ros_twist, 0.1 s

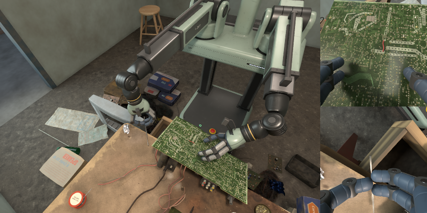R 628 -179 733, 0 19 -98, -68 72 14, 0, tips 0 -10 129, 12 5 130, -12 4 131. L 606 97 753, 47 -67 -57, -86 -18 -48, 92, tips 0 55 145, 12 -53 147, -12 -54 147. Camera 929 148 1375, -50 -39 -77, -55 84 -7

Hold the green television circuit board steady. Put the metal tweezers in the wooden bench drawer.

right_twist: {linear: {x: -0.114, y: -0.021, z: -0.024}, angular: {x: 0.17, y: 0.07, z: 0.39}}
right_gripper: {position: 0.000}
right_thumb: {thumb_x: 0.000, thumb_y: 0.000, thumb_z: 0.000}
right_index: {index_x: 0.000, index_y: 0.000, index_z: 0.000}
right_middle: {middle_x: 0.000, middle_y: 0.000, middle_z: 0.000}
left_twist: {linear: {x: 0.000, y: 0.000, z: 0.000}, angular: {x: 0.00, y: 0.00, z: 0.00}}
left_gripper: {position: 0.090}
left_thumb: {thumb_x: 0.000, thumb_y: 0.000, thumb_z: 0.000}
left_index: {index_x: 0.000, index_y: 0.000, index_z: 0.000}
left_middle: {middle_x: 0.000, middle_y: 0.000, middle_z: 0.000}
